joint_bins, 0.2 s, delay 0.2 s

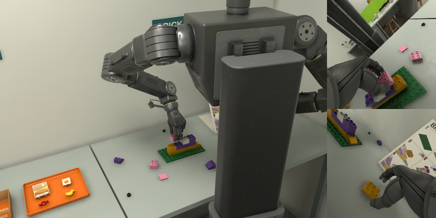R joints -15 47 -35 110 9 -35 30, 330 -209 48, 0 0 -100, 92 39 0, 55, tips 13 5 104, 20 73 106, 5 73 105, -8 34 56, -18 33 50. L joints 63 28 -110 85 105 -70 -117, 335 109 91, 0 0 -100, 98 22 0, 26, tips 13 -19 104, 20 -57 105, 5 -57 105, -9 -34 48, -18 -34 43. Torso joints 912. Base. Camera -761 405 817, 86 -20 -46, -24 -97 -3

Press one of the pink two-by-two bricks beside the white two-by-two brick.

128 128 128 128 128 128 128 173 128 128 128 128 128 128 128 128 128 128 128 128 128 128 128 128 128 128 128 128 128 128 34 128 128 128 128 128 128 128 128 128 128 128 128 128 128 128 128 128 128 128
